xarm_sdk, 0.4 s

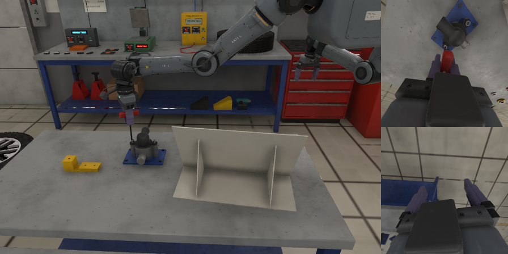R 527 -169 1046, 9 1 -100, 0 -100 -1, 94. L 206 785 1040, 1 0 -100, -95 -30 -1, 22. Base. Camera -866 709 1554, 87 -14 -47, -17 -98 -2
right.set_servo_cartesian([527.0, -169.1, 1045.7, -179.2, -5.3, 0.0])
right.set_gripper_position(850)
left.set_servo_cartesian([206.3, 784.6, 1040.3, -179.7, 0.1, -72.7])
left.set_gripper_position(196)
base.move(0.0, 0.0, 0.0)

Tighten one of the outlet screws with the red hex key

right.set_servo_cartesian([526.7, -169.9, 1045.8, -179.2, -5.3, 0.0])
left.set_servo_cartesian([205.0, 782.3, 1045.3, -179.7, 0.3, -72.8])
left.set_gripper_position(0)
